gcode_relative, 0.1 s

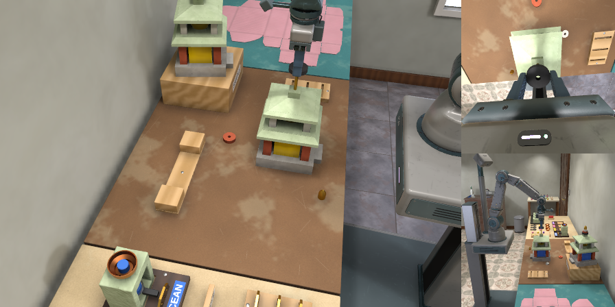R 450 -6 295, 0 0 -100, 5 -100 0, 44. Base. Camera 383 860 873, 18 -67 -72, -96 -26 0

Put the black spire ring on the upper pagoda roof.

G91 G1 X0.0 Y0.1 Z-2.2 A0.0 B0.0 C0.0 S31.7
